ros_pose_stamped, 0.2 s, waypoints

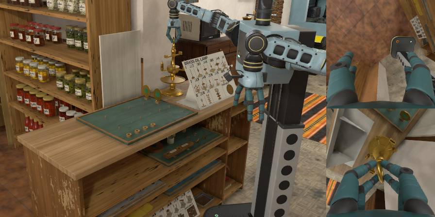R 307 -701 352, -1 0 -100, 95 -31 0, 6, tips 19 -15 131, 19 7 131, -19 15 132, -19 -8 131. L 263 428 335, 0 0 -100, 0 -100 0, 112, tips 19 66 131, 19 -66 131, -19 -66 131, -19 66 131. Base. Camera 700 1420 751, -14 -92 -37, -99 15 1
right_pose: {position: {x: 0.3070, y: -0.7012, z: 0.3525}, orientation: {x: -0.809, y: -0.587, z: 0.002, w: 0.001}}
right_gripper: {position: 0.0063}
right_thumb: {thumb_x: 0.0188, thumb_y: -0.0153, thumb_z: 0.1313}
right_index: {index_x: 0.0186, index_y: 0.0072, index_z: 0.1311}
right_middle: {middle_x: -0.0186, middle_y: 0.0146, middle_z: 0.1319}
right_ring: {ring_x: -0.0186, ring_y: -0.0078, ring_z: 0.1310}
left_pose: {position: {x: 0.2631, y: 0.4284, z: 0.3353}, orientation: {x: -1.000, y: 0.000, z: 0.001, w: 0.000}}
left_gripper: {position: 0.1117}
left_thumb: {thumb_x: 0.0186, thumb_y: 0.0661, thumb_z: 0.1310}
left_index: {index_x: 0.0186, index_y: -0.0661, index_z: 0.1310}
left_middle: {middle_x: -0.0186, middle_y: -0.0661, middle_z: 0.1310}
left_ring: {ring_x: -0.0186, ring_y: 0.0661, ring_z: 0.1310}
base: {forward: 0.0000, left: 0.0000, turn_left: 0.000}

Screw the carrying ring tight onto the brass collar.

right_pose: {position: {x: 0.3072, y: -0.7017, z: 0.3511}, orientation: {x: -0.923, y: -0.385, z: 0.002, w: 0.002}}
right_gripper: {position: 0.0000}
right_thumb: {thumb_x: 0.0188, thumb_y: -0.0079, thumb_z: 0.1285}
right_index: {index_x: 0.0186, index_y: -0.0012, index_z: 0.1266}
right_middle: {middle_x: -0.0186, middle_y: 0.0030, middle_z: 0.1269}
right_ring: {ring_x: -0.0186, ring_y: 0.0002, ring_z: 0.1266}
left_pose: {position: {x: 0.2634, y: 0.4284, z: 0.3353}, orientation: {x: -1.000, y: 0.000, z: 0.001, w: 0.000}}
base: {forward: -0.0002, left: -0.0001, turn_left: 0.000}
